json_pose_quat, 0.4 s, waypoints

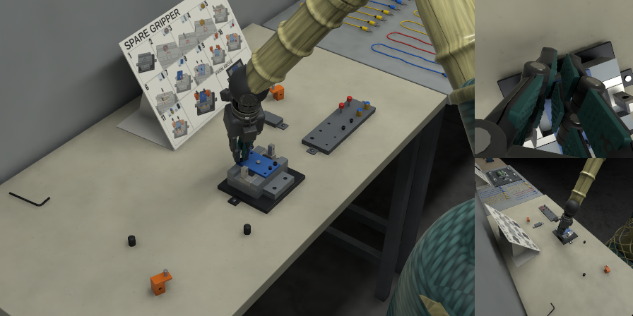R 784 -292 85, 25 -15 -96, -53 -85 0, 8. Base. Camera -110 747 1164, 51 -59 -63, -75 -66 0
{"arm": {"position": [0.784, -0.292, 0.085], "rotation": [0.040, 0.951, -0.271, 0.142], "gripper": 0.008}, "base": [0.000, 0.000, 0.000]}

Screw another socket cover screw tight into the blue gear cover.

{"arm": {"position": [0.775, -0.299, 0.084], "rotation": [0.089, 0.784, -0.603, 0.119], "gripper": 0.000}}
